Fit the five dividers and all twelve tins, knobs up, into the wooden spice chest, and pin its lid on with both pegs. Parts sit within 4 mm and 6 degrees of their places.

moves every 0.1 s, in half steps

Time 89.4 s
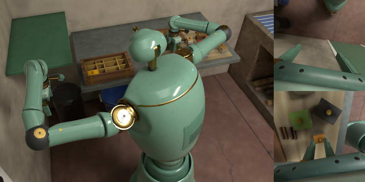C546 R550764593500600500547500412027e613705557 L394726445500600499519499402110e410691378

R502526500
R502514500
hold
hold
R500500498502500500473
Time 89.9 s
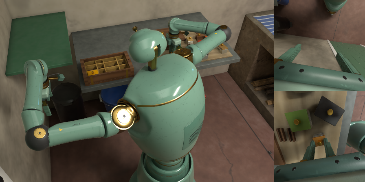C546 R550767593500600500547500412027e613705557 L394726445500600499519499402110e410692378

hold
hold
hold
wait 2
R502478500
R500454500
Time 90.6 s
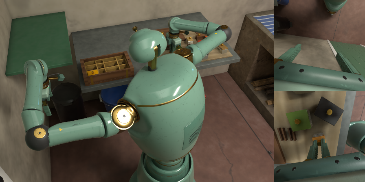C546 R550766593500600501547501412012e613705557 L394726445500600499519499402110e410692378

R494428498e494498506
R480414495498498500500e483502519
R448422491498490500500
R419442487500482500500
R397464483500470500500
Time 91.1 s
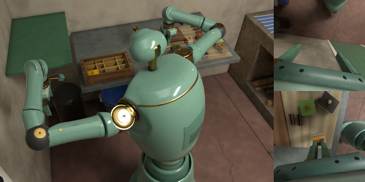C546 R538747591500600501554501416012e607705564 L394726445500600499519499402110e410691378

R387480481500462500500
R385492481500458500500
R383498481500456500500
R385498481500458502500
R387498479500458502500e391514537
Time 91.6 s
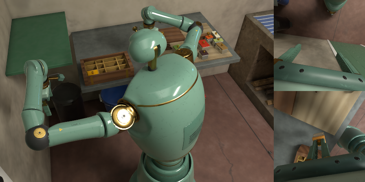C546 R508745586500600500582500442012e579713581 L394726446500600499519499402110e410691378

R387500479500458502500e386508529
R387500481500458500500e386500521
R385500481500458500500e387498511
R385498481502458502500e392492503
R387498479502458504500
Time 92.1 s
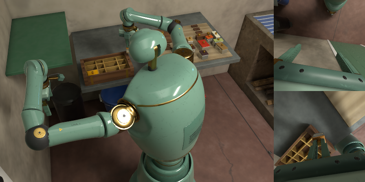C546 R478745581501600500597499477012e550712585 L394726445500600499519499402110e410691378

R387500481502458502500
R387498481500458502500e391496477
R387498481500456502500
R389500483502458502500
R387506483502458502500
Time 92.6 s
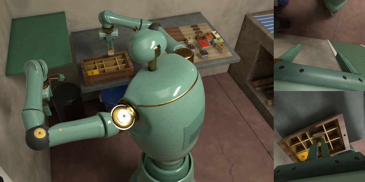C546 R449745576501600499599499515012e520712578 L394726445500600499519499402110e410691378

R397510483502468502500
R411514484502478502500
R441518490502488502500
R468520496
R490514501
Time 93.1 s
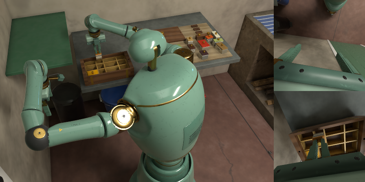C546 R431750573501600500596499530012e500715565 L394726445500600499519499402110e410692378

hold
R502498502
hold
R500500500
R500516500500502502500
R502532500
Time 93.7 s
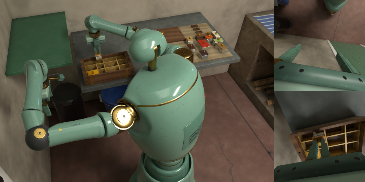C546 R431751573500600500596500529012e500716565 L394726445500600499519499402110e410692378

R502538502
R502534500
R500528498
R502526498
R502516500
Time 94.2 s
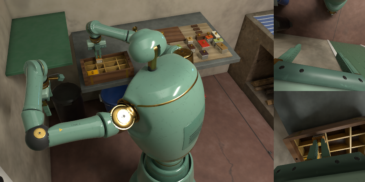C546 R431760573500600500596500529012e502722565 L394726445500600499519499402110e410692378

hold
R500498500
hold
R500500500
R500508500
R502518500
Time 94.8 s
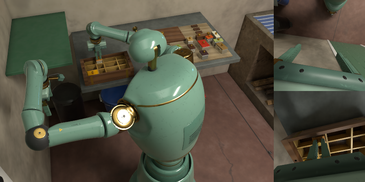C546 R431761573500600500596500529012e502723565 L394726445500600499519499402110e410692378

R502522500
R502520500
R500512500
R500506500500500500515
R500500500500500500506
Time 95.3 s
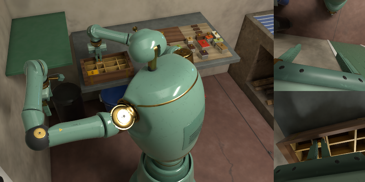C546 R431766573500600500596500529023e502726565 L394726445500600499519499402110e410692378

hold
hold
R502496498
R502482500
R508464503
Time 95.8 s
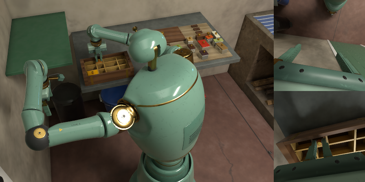C546 R431765573500600500596500529018e502725565 L394726445500600499519499402110e410692378

R532456508
R559460516
R585472525500498500500
R600482530500498500509
R608492531498498498500
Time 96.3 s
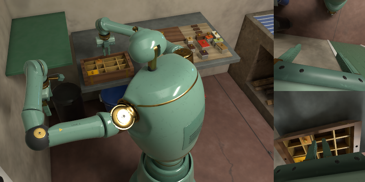C546 R447756578499600501596501529026e517722576 L394726445500600499519499402110e410692378

R610496529498496498500
R610500529498496498500
R610500531498496498500
R610500531498496498500e603506515
R610500531
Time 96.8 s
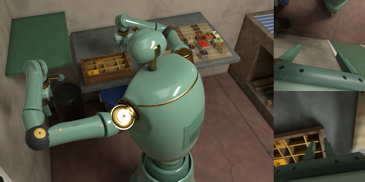C546 R475756586499600500594501533027e545723584 L394726445500600499519499402110e410691378

R612500531500496498500
R612500531
R610500529498496498500
R608498531498496498500
R610498531500496498500
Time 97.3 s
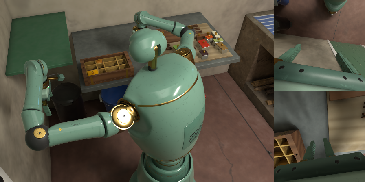C546 R503756594499600500593501536027e572721582 L394726445500600499519499402110e410691378

R612500531500496500500
R610500531500496500500
R608498531500496498500
R608498529500496498500
R608498529
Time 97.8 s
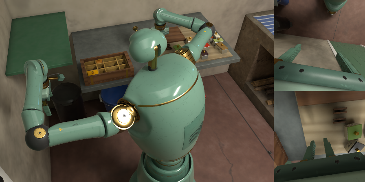C546 R531756602500600500592500539027e597708572 L394726445500600499519499402110e410691378

R610500531500496500500
R606502531500496500500
R597508526
R585512523500498500500
R555516516e517494479
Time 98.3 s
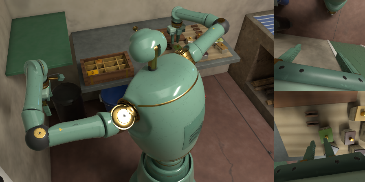C546 R557758609499600500591501541027e609695559 L394726445500600499519499402110e410691378

R532520508e509504491
R512514503
hold
hold
hold
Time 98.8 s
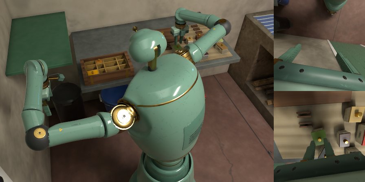C546 R561761611500600500591500541027e610696558 L394726445500600499519499402110e410692378

R500514498
R502528498
R502532498
R500526500
R500514500
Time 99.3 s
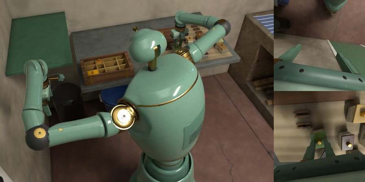C546 R561766610500600500591500541027e610697559 L394726445500600499519499402110e410692378

hold
hold
R500498498500500500473
hold
hold
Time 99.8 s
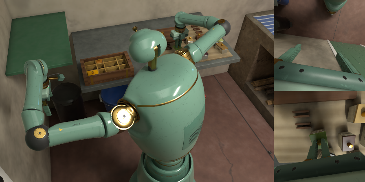C546 R561767610500600500591500542012e610697559 L394726445500600499519499402110e410692378

hold
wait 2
R500480500
R500458500
R496432496
R487416491
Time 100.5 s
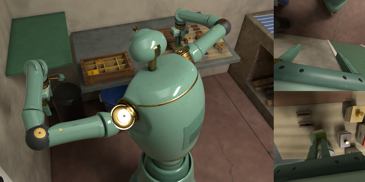C546 R561759610500600500591500541012e610695558 L394726445500600499519499402110e410692378

R461422476
R434440462500502500500
R415462451e478516529
R407478444500504500500
R403492444500504500500
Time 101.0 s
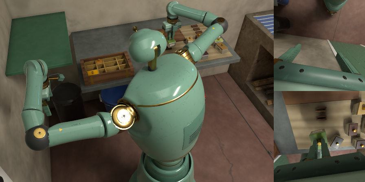C546 R544745601500600501592500540012e606696563 L394726445500600499519499402110e410691378

R403498442498504500500
R403500442498506502500
R405502444498506502500e412608561
R403502444500506502500e403580552
R399498444500504500500e397536546
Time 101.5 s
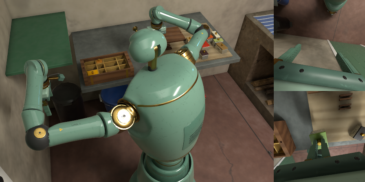C546 R519746586500600500593500536012e587717577 L394726446500600499519499402110e410691378

R401496442500504500500e404506536
R403498442500506500500e404490530
R405500444e406480522
R405500442498506502500e405476516
R403500442498506502500e401482510
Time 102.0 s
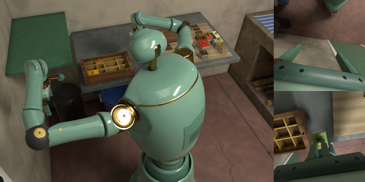C546 R494745571501600500595499533012e560714585 L394726445500600499519499402110e410691378

R407504444500506502500
R415510449500504502500
R427514455498504502500
R450518471
R473520484
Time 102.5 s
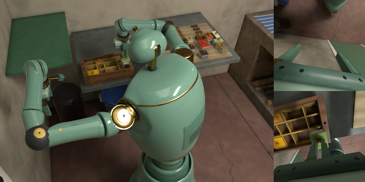C546 R474748559501600501595499530012e538714584 L394726445500600499519499402110e410691378

R490514493
hold
hold
R502500500
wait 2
R502500500
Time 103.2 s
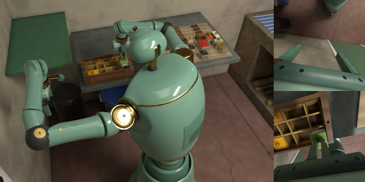C546 R472750558500600500596500529012e537715584 L394726445500600499519499402110e410691378

R504500500
hold
hold
hold
R500516498
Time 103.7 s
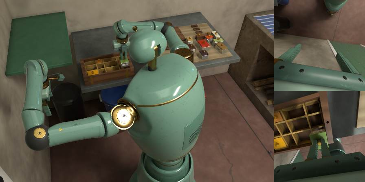C546 R473750558500600500596500529012e538715584 L394726445500600499519499402110e410691378

R500534496
R502540496
R502532498
R502528500
R500524500
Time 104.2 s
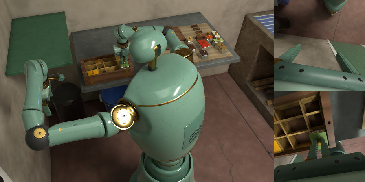C546 R473759558500600500596500529012e538722583 L394726445500600499519499402110e410691378

R500516500
hold
hold
hold
hold
R502510498
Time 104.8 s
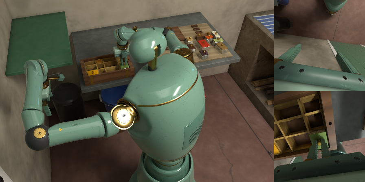C546 R473761558500600500596500529012e539723583 L394726445500600499519499402110e410691378

R502520498
R500524500
R500518500e498520496
R500512498
R502504498500500500515
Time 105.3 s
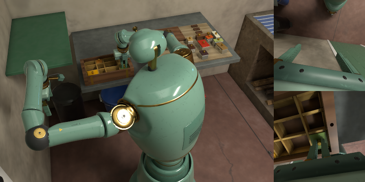C546 R473766558500600500596500529012e539728582 L394726445500600499519499402110e410692378

R502502500502500500506
hold
R500500500500500500500
R500496498
R502480498
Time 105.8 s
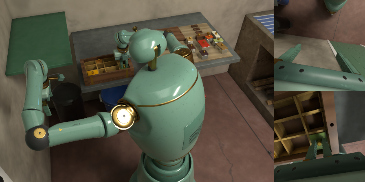C546 R473766558500600500596500529018e539728582 L394726445500600499519499402110e410692378

R508462503
R533454512500502500500
R563460520
R588472530500508500500
R604482537500514500509
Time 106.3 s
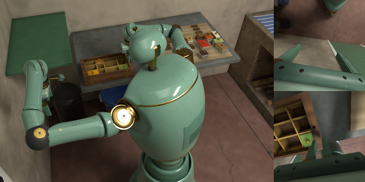C546 R486757563500600500597500525018e550720585 L394726445500600499519499402110e410692378

R612492539500518500500
R614498539500518498500
R612500537500520498500
R612500537500520498500
R614500539500520498500
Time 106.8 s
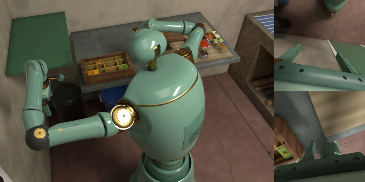C546 R515756573500600501600500509027e583714579 L394726445500600499519499402110e410692378

R614498539500518498500
R612498537500518500500
R610498537500518500500
R610498539500520498500
R612500539500520498500
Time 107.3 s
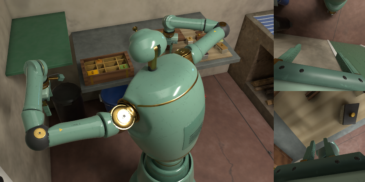C546 R544756583500600500600500491027e610701560 L394726445500600499519499402110e410692378

R610500537500520500500
R610502537500518500500
R602508535500514498500e536496442
R588512530500510498500
R559518520500506498500
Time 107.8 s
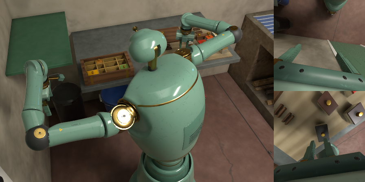C546 R569758592500600500598500479027e621697543 L394726445500600499519499402110e410692378

R533520510
R514514503
hold
R500500500
hold
hold
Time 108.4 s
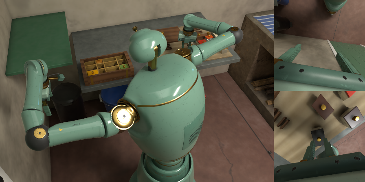C546 R571761593501600500598499478027e622698541 L394726445500600499519499402110e410692378

hold
R500514500500502502500
R498528500
R498532500
R500526500
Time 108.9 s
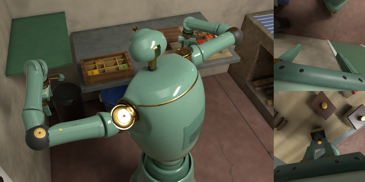C546 R571766593500600500597500478027e622699542 L394726445500600499519499402110e410692378

hold
R500504500
hold
R500500498500500500473
hold
hold
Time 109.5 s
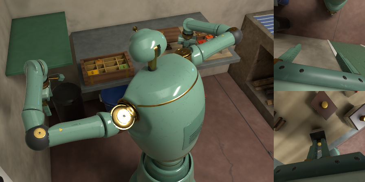C546 R571767592500600500597500478012e622699542 L394726445500600499519499402110e410692378

hold
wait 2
R502478500
R500454500e502494494
R494430498e500488496
R480414495e494478504
